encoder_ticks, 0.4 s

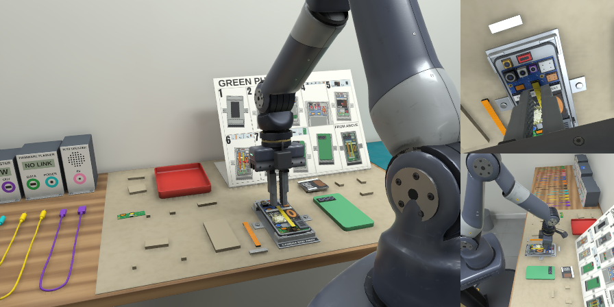R joints 16 37 101 3 52 10, 412 -89 43, -14 8 -99, -46 -89 0, 12. Torso joints 469. Base. Camera -87 488 427, 71 -62 -34, -67 -74 -3
2225,2464,3197,2079,2634,2159,12,469,0,0,2048

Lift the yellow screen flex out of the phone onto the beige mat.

2224,2467,3198,2075,2629,2163,12,469,0,0,2048
